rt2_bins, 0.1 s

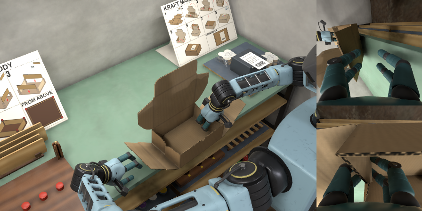R 473 -70 825, 28 1 -96, -2 100 0, 0, tips 19 -7 131, 19 8 131, -19 4 131, -19 -10 131. L 460 298 864, 12 -80 -59, 12 61 -79, 36, tips 19 26 131, 19 -26 131, -19 -26 131, -19 26 131. Base. Camera -136 660 1808, 57 -46 -69, -63 -78 0

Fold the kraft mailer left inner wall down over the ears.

0 128 128 128 128 128 128 255 128 128 128 128 128 128 128 128 128 128 128 128 128 120 135 127 128 128 165 128 129 128 128 127 128 128 128 128 128 129 128 128 128 128
